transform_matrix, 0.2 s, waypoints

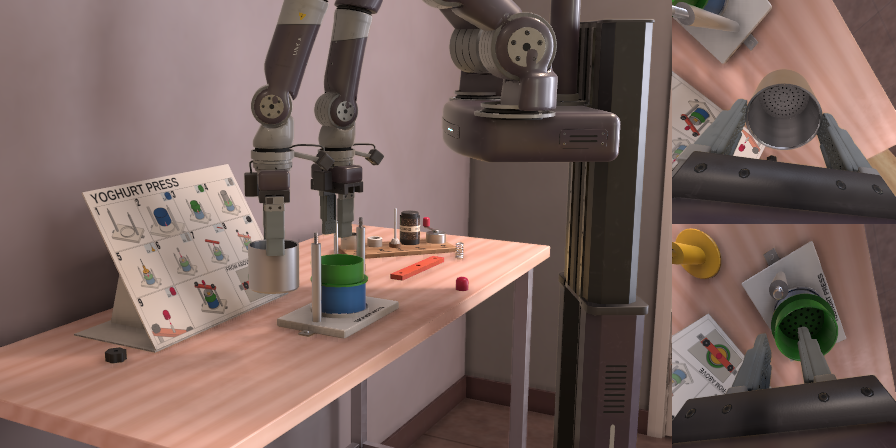R 356 4 163, 0 1 -100, -68 73 1, 34. L 456 227 187, 0 0 -100, -13 99 0, 83. Base. Camera 333 1658 506, 1 -98 -20, -100 -1 0
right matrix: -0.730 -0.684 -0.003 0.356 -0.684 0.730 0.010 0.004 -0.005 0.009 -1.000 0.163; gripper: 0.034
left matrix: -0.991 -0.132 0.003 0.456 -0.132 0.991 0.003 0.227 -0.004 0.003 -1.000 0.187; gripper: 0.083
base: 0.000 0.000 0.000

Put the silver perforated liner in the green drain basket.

right matrix: -0.772 -0.636 0.004 0.367 -0.636 0.772 -0.001 -0.096 -0.003 -0.003 -1.000 0.173
left matrix: -0.993 -0.117 -0.001 0.427 -0.117 0.993 0.001 0.177 0.001 0.001 -1.000 0.267; gripper: 0.073
base: 0.001 0.000 0.000
